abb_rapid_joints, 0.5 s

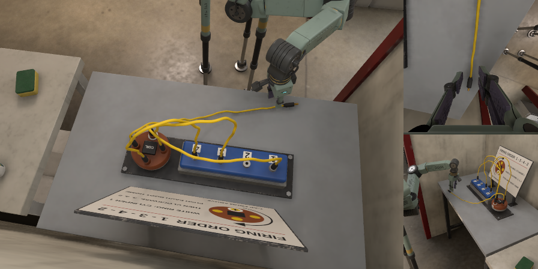R joints -62 111 71 105 69 109 32, 656 72 74, -2 15 -99, -99 -17 0, 33. Torso joints 530. Base. Camera 1116 -191 922, -38 0 -93, 6 100 -2
MoveAbsJ [-62.5,111.3,70.8,105.2,68.9,109.0,32.4], vmax, fine, tool0;
g_MoveTo 32.8;
Set_torso [529.9];
Set_base [0.0,0.0,0.0];

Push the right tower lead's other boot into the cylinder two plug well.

MoveAbsJ [-65.1,109.7,70.5,106.7,70.7,108.8,37.3], vmax, fine, tool0;
